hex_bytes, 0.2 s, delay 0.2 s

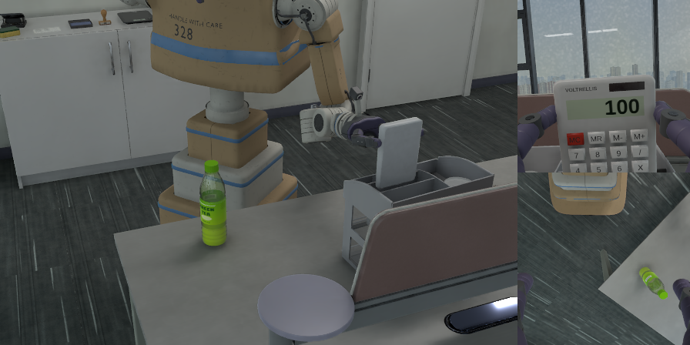R -193 312 1442, 5 100 -3, 86 -6 -51, 126, tips 0 -74 146, 0 74 147. L 262 500 1086, 43 -25 -87, -89 2 -45, 82, tips 0 52 146, 0 -47 146. Camera 785, 0 47 88, 100 0 0

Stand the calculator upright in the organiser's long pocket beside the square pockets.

8008008008008008000008008008008008008007758027DD7FD81680676B800800800800800800
